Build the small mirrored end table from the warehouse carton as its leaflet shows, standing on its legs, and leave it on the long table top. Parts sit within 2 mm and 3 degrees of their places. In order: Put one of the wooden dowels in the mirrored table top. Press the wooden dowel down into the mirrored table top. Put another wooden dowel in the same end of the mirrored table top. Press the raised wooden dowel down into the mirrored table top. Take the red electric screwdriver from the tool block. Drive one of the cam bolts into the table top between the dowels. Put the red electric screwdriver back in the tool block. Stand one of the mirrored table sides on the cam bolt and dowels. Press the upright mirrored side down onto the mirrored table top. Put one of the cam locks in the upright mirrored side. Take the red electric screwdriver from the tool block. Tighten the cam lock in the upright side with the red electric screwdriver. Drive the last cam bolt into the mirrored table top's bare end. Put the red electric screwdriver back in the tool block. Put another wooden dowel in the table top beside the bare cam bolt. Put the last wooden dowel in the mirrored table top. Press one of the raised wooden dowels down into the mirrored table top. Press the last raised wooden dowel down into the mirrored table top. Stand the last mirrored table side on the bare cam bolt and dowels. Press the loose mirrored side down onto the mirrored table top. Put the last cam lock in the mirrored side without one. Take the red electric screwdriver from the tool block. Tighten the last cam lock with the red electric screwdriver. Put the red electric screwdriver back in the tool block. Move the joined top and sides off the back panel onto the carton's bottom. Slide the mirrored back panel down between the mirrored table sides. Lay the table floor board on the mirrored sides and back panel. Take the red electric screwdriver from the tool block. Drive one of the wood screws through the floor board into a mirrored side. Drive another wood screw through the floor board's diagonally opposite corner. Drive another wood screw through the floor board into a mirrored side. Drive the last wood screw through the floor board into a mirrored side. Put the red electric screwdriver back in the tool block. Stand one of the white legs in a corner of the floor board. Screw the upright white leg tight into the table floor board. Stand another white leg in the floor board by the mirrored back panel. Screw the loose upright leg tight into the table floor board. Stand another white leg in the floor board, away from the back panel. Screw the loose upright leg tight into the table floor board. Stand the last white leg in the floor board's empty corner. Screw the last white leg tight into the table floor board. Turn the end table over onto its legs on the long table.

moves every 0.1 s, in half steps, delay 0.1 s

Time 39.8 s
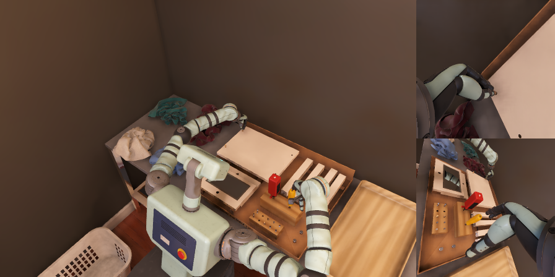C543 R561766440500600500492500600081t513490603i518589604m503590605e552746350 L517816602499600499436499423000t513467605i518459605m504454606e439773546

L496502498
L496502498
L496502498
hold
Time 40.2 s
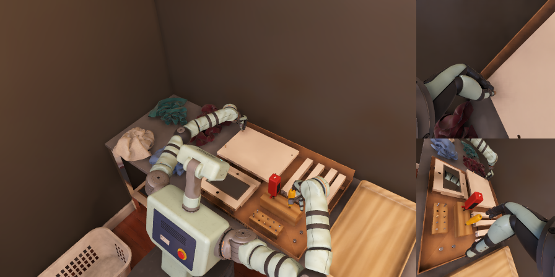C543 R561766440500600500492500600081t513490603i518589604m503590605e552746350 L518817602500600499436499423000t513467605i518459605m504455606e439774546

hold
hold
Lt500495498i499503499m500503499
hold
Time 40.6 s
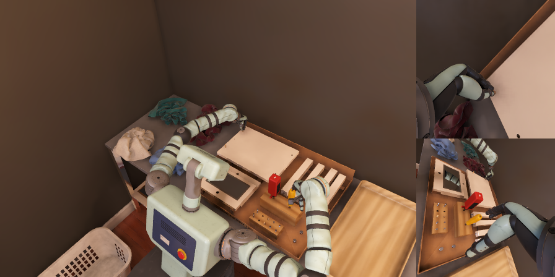C543 R561766440500600500492500600081t513490603i518589604m503590605e552746350 L517817602499600500436499423000t513467605i518459605m504456605e438774546

hold
Li500503499m500503499
hold
hold
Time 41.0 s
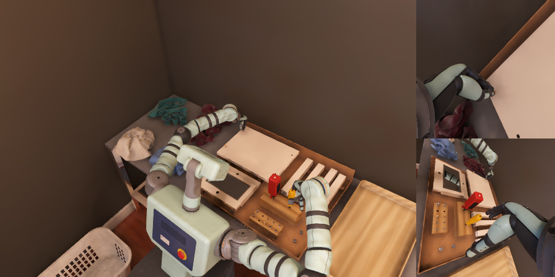C543 R561766440500600500492500600081t513490603i518589604m503590605e552746350 L517817602499600500436499423000t513468604i517461605m503456606e438774546

hold
hold
hold
hold
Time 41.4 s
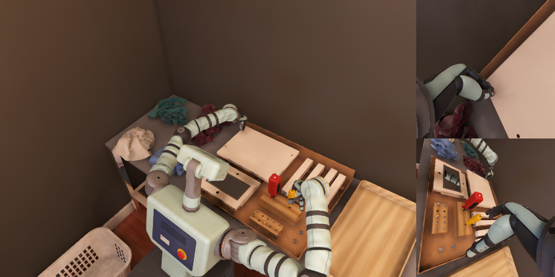C543 R561766440500600500492500600081t513490603i518589604m503590605e552746350 L517817602499600500436499423000t512467604i518462604m503456606e438774547

hold
hold
hold
hold
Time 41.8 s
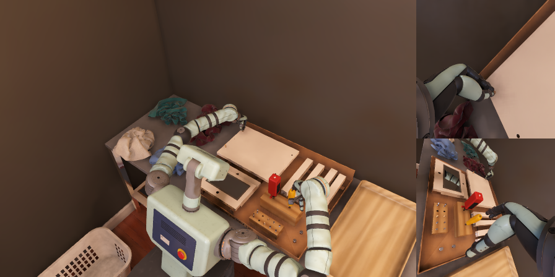C543 R561766440500600500492500600081t513490603i518589604m503590605e552746350 L517817602499600500436499423000t512467604i518462604m503456606e438774547

hold
hold
hold
Lt501494499
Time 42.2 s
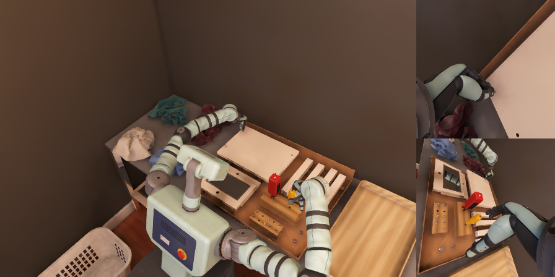C543 R561766440500600500492500600081t513490603i518589604m503590605e552746350 L517817602499600500436499423000t512467604i517463604m503456606e438774547

Lm500503499
Lt502495499
Lt503495499m500503499
Li500502499
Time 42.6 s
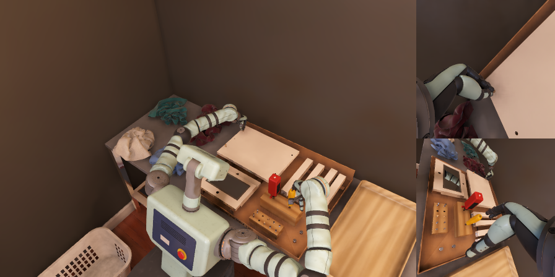C543 R561766440500600500492500600081t513490603i518589604m503590605e552746350 L517817602499600500436499423000t510465604i518462604m503458605e438774547

Lt503499500i500497501m500498500
Lt503507500i501488502m500491500
Lt503512500i500482501m500486500
R498498499 Lt503512500i500481501m500487500
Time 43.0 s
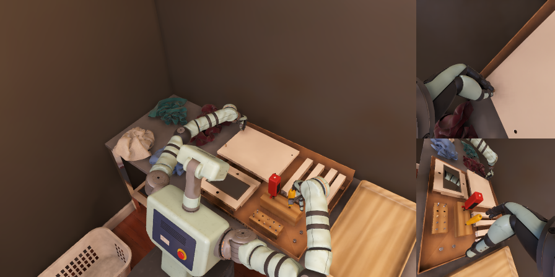C543 R561766440500600500492500600081t513490603i518589604m503590605e552746350 L517817602500600500436499423000t511468604i518459604m503454605e438774547

Li500483500m501489500
Li499487500
Lt500501500i499490500m501496500
Li499491501m501498500
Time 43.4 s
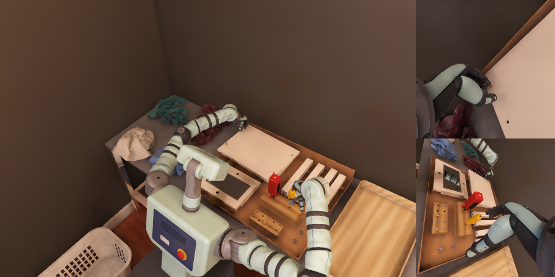C543 R561766440500600500492500600081t513490603i518589604m503590605e552746350 L517817602500600500436499423023t513478604i518444604m503441605e438774546

Lm501500500
L497498501i499493502
L497494501m501501500
L497486501m501502500
